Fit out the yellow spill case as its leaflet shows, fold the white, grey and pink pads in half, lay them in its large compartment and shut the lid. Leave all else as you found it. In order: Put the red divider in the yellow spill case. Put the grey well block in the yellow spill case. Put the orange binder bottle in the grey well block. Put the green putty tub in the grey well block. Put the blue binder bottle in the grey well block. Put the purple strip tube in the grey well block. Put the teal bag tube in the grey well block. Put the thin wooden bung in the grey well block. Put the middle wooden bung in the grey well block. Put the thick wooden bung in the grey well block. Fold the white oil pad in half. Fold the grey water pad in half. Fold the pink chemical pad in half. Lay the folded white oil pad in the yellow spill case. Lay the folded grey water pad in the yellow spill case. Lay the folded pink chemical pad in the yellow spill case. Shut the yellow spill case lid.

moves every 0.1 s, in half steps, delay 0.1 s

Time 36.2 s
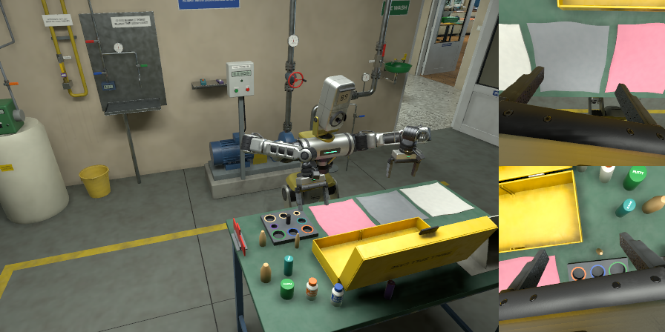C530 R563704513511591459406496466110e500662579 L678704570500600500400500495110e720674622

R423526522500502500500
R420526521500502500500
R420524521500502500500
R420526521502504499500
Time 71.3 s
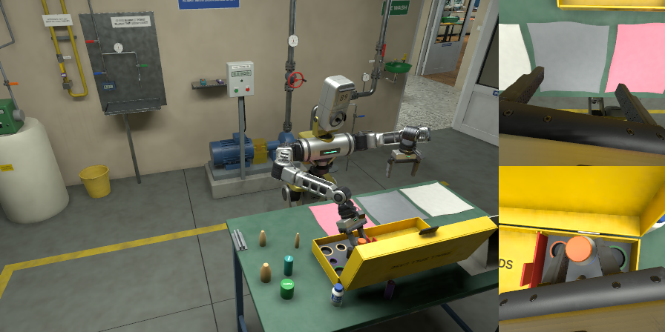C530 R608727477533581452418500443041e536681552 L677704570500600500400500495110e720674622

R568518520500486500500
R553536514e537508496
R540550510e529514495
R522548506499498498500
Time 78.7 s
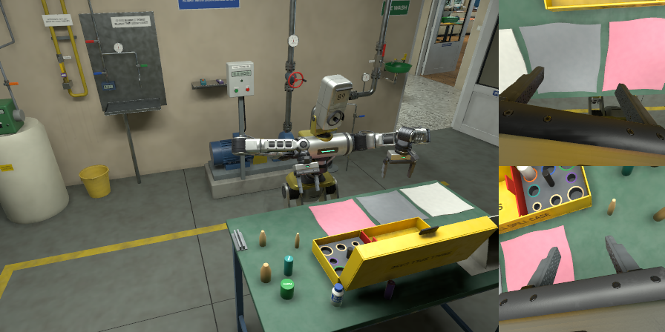C530 R567713555512581443402500480070e489670590 L671704569500600500400500502110e717674619

R498500501 L497500499 B482501453
B480501447
B478501442
B476502437
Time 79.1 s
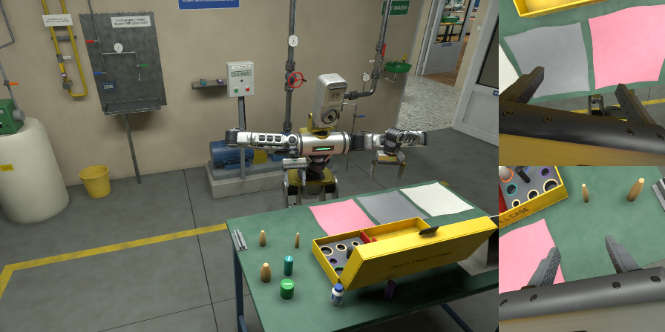C530 R552713569503581442400500495070e480670613 L656704567500600500401500517110e710674610

B474502433
B472502428
R498498501 B470502424
B469502421
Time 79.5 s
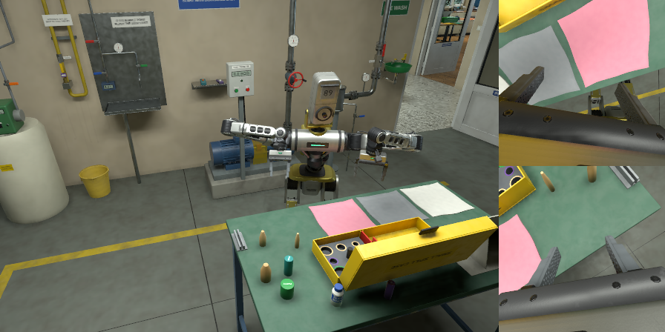C530 R534713591491581442401500515070e474670648 L636704568500600500407500537110e698674599

L500498500 B469502419
B468502417
B468503415
B467503414
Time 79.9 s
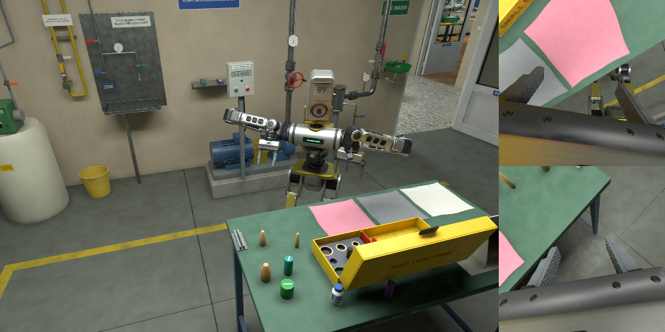C530 R520712622478581446408500539070e475670692 L613703575500600500419500558110e681674590

B467503414
L500502500 B467502415
B467502415
B467502416
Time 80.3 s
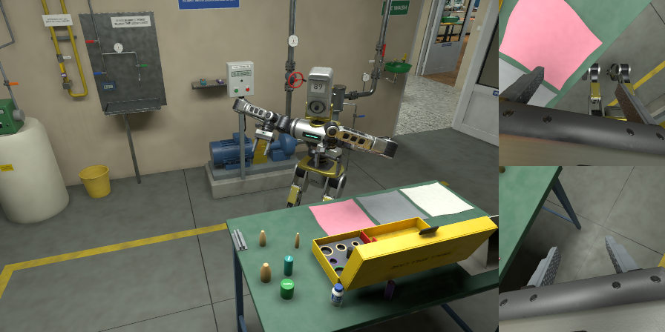C530 R513712657465581453421500561070e487670736 L591704588500600500436500577110e661674585

B468503418
B470503421
B471502424
B472501428
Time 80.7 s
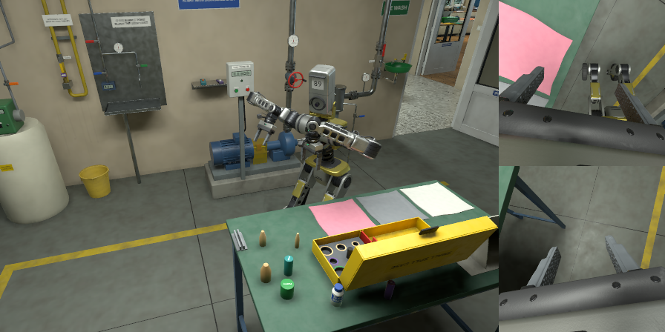C530 R516712691454581463438500578070e510670774 L575704605500600500456500590110e642674586

B474501432
B476502436
L501500497 B477502441
B479501447
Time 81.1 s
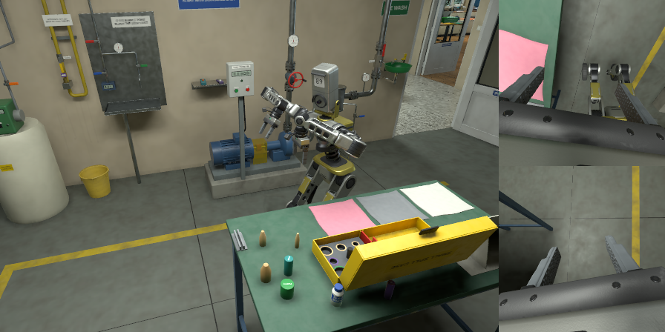C530 R523712718448581473454500589070e535670801 L564704621500600500475500597110e625674589

R502500499 B481500453
B484500458
B487501464
B489501471
